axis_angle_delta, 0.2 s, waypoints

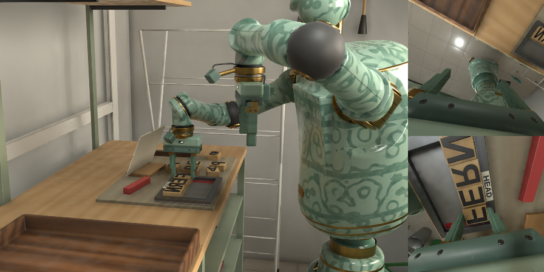R 475 -188 46, -1 -1 -100, 97 -24 0, 50. L 333 185 254, 0 0 -100, 0 -100 0, 110. Camera 485 1246 494, -5 -97 -22, -100 5 0

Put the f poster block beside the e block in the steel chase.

right position: 0.3 0.2 -0.2; rotation: 0.10 -0.95 -0.29 0.1; gripper: 4.2
left position: 0.0 0.0 0.0
